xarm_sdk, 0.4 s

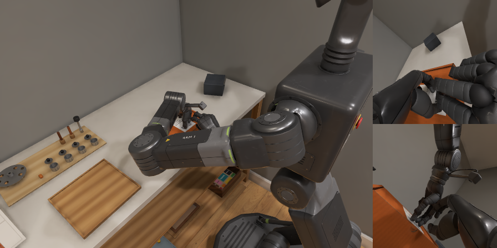R 428 -3 943, 83 -37 -43, 47 3 88, 19, tips 15 30 124, 23 64 126, 7 64 125, -10 40 66, -22 38 59. L 484 1 914, 1 -1 -100, -50 86 -1, 29, tips 15 -24 124, 24 -68 126, 7 -69 125, -10 -40 66, -22 -39 60. Base. Camera -112 634 1639, 52 -56 -64, -75 -66 -5
right.set_servo_cartesian([428.3, -3.1, 943.0, 115.9, 11.3, 71.5])
right.set_gripper_position(170)
right.move_thumb(15.2, 29.9, 124.3)
right.move_index(23.5, 64.2, 125.5)
right.move_middle(6.7, 63.9, 125.5)
right.move_ring(-9.9, 40.3, 65.9)
right.move_little(-21.7, 38.5, 59.4)
left.set_servo_cartesian([483.8, 1.1, 913.7, -179.2, 0.3, -149.8])
left.set_gripper_position(256)
left.move_thumb(15.5, -24.4, 124.4)
left.move_index(23.7, -68.1, 125.7)
left.move_middle(6.6, -68.7, 125.1)
left.move_ring(-10.0, -40.1, 66.2)
left.move_little(-21.6, -39.0, 59.7)
base.move(0.0, 0.0, 0.0)

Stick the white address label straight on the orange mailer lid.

right.set_servo_cartesian([428.3, -6.8, 944.1, 115.9, 11.4, 72.0])
right.set_gripper_position(201)
right.move_thumb(15.2, 26.9, 124.3)
right.move_index(23.5, 66.2, 125.5)
right.move_middle(6.8, 65.9, 125.5)
right.move_ring(-9.9, 40.2, 65.4)
right.move_little(-21.5, 38.5, 59.5)
left.set_servo_cartesian([479.0, 2.6, 911.7, -179.8, -0.1, -149.8])
left.set_gripper_position(274)
left.move_thumb(16.2, -22.8, 124.7)
left.move_index(23.7, -69.0, 125.7)
left.move_middle(7.0, -68.8, 125.5)
left.move_ring(-10.1, -40.3, 66.9)
left.move_little(-21.1, -38.3, 59.7)
